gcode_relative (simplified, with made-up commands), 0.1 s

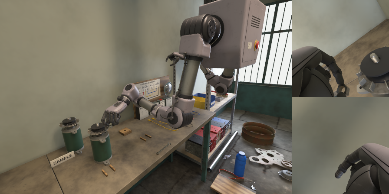R 543 -221 483, 71 28 -64, 60 25 76, 22, tips 15 21 124, 23 72 125, 5 44 74, -11 40 66, -27 37 60. L 358 474 213, -8 32 -94, 17 -93 -33, 6, tips 15 -30 109, 22 -58 110, 5 -45 63, -12 -43 56, -28 -41 51. Base. Camera -262 751 556, 73 -62 -29, -66 -75 -6

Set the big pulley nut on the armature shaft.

T2 G91 G1 X8.6 Y9.6 Z6.8 A-2.1 B0.8 C-3.2 S0.0
